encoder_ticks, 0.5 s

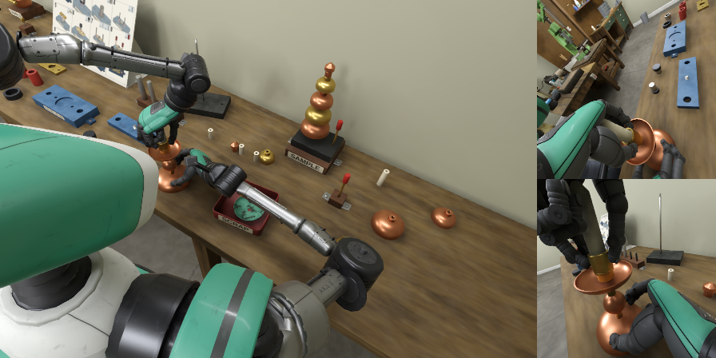R joints 65 37 -79 110 -132 28 -107, 457 109 34, -19 73 -66, 93 34 12, 58, tips 18 10 125, 23 81 125, 9 83 125, -10 40 62, -22 39 57. L joints 135 14 -126 89 124 -106 172, 455 122 155, 0 0 -100, 44 -90 0, 22, tips 16 -29 125, 24 -66 126, 6 -66 125, -10 -41 65, -21 -39 58. Torso joints 228. Base. Camera -11 -249 717, 61 12 -79, 27 -96 6
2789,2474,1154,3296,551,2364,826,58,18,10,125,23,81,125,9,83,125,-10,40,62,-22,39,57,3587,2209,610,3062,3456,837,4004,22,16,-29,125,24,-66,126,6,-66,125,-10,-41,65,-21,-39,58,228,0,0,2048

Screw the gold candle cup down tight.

2788,2468,1146,3286,556,2366,822,54,15,13,125,23,82,125,6,82,125,-10,40,62,-21,39,57,3632,2259,632,3222,3272,921,3755,7,16,-45,119,23,-57,123,6,-59,122,-10,-40,59,-21,-39,54,229,0,0,2048
